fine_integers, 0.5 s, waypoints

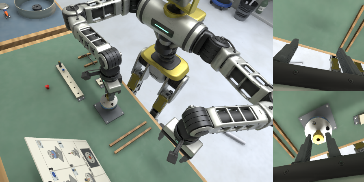R 411 7 132, 0 0 -100, -38 -93 0, 33. L 422 331 172, 0 0 -100, -10 -100 0, 90. Base. Camera 699 308 756, -50 -31 -81, -67 73 14
41085,700,13241,-30789,6061,-45,3255,42227,33075,17235,-31364,1518,-56,8977,0,0,0

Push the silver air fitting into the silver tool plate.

41092,657,13248,-30565,-7318,-38,3255,42227,33072,17238,-31363,1518,-56,8977,4,-1,0
